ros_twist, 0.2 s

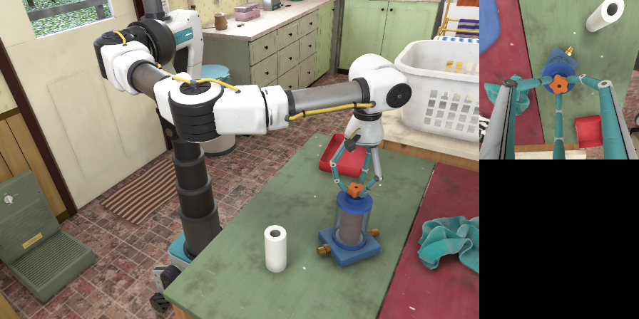R 634 -74 214, 0 0 -100, -81 58 0, 34, tips 0 -23 199, 20 12 199, -21 11 199. Camera 785 -776 771, -48 68 -56, 84 54 -7

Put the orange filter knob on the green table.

twist: {linear: {x: 0.000, y: 0.000, z: 0.000}, angular: {x: 0.02, y: -0.01, z: 2.10}}
gripper: {position: 0.019}
thumb: {thumb_x: 0.000, thumb_y: 0.012, thumb_z: -0.005}
index: {index_x: -0.010, index_y: -0.006, index_z: -0.006}
middle: {middle_x: 0.016, middle_y: -0.004, middle_z: -0.008}
